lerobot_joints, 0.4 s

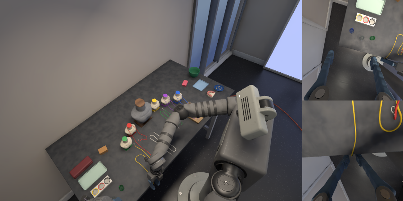R joints 76 -17 -97 77 -127 85 -94, 361 285 848, -3 22 -97, -27 -94 -21, 22. L joints 81 87 -65 102 131 -118 46, 451 544 1068, 17 -2 -98, -15 -99 0, 124. Camera 158 538 1999, 37 -55 -75, -87 -49 -7
{"right_j1.pos": 75.9, "right_j2.pos": -17.3, "right_j3.pos": -96.7, "right_j4.pos": 76.7, "right_j5.pos": -126.5, "right_j6.pos": 85.0, "right_j7.pos": -94.2, "right_grip.pos": 18, "left_j1.pos": 80.8, "left_j2.pos": 86.6, "left_j3.pos": -64.7, "left_j4.pos": 101.7, "left_j5.pos": 131.2, "left_j6.pos": -117.9, "left_j7.pos": 46.0, "left_grip.pos": 100}

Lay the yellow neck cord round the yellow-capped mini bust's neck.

{"right_j1.pos": 75.9, "right_j2.pos": -17.2, "right_j3.pos": -96.7, "right_j4.pos": 76.7, "right_j5.pos": -126.5, "right_j6.pos": 85.0, "right_j7.pos": -94.3, "right_grip.pos": 3, "left_j1.pos": 80.8, "left_j2.pos": 86.6, "left_j3.pos": -64.7, "left_j4.pos": 101.8, "left_j5.pos": 131.2, "left_j6.pos": -117.9, "left_j7.pos": 46.0, "left_grip.pos": 100}
